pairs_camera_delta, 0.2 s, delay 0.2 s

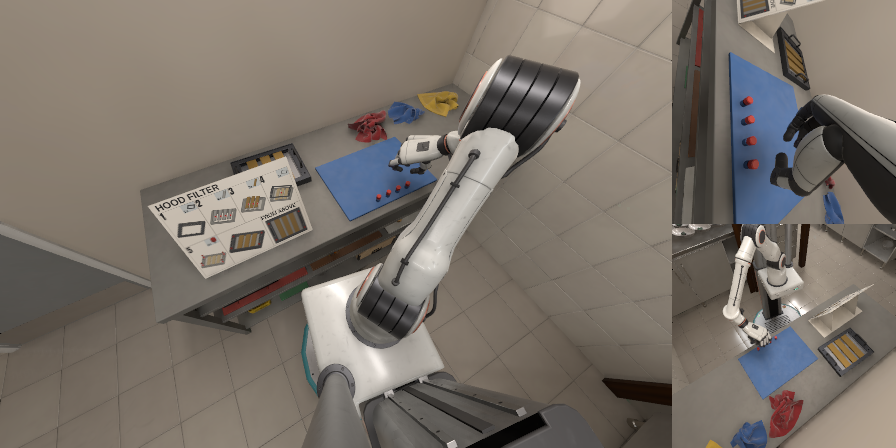R 284 -215 910, 6 18 98, -98 -19 9, 13, tips 24 42 154, 25 91 156, 9 62 105, -14 57 94, -30 56 85. Base. Camera 1640, 0 -50 -87

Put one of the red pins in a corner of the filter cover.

position x=+26 y=+28 z=+45 rotation rx=+0.0 ry=+1.3 rz=+0.4 grip=+1 thumb thumb_x=+0 thumb_y=+0 thumb_z=+0 index index_x=+0 index_y=+0 index_z=+0 middle middle_x=+0 middle_y=+0 middle_z=+0 ring ring_x=+0 ring_y=+0 ring_z=+0 little little_x=+0 little_y=-1 little_z=-1 | base forward=+0 left=+0 turn_left=+0.0
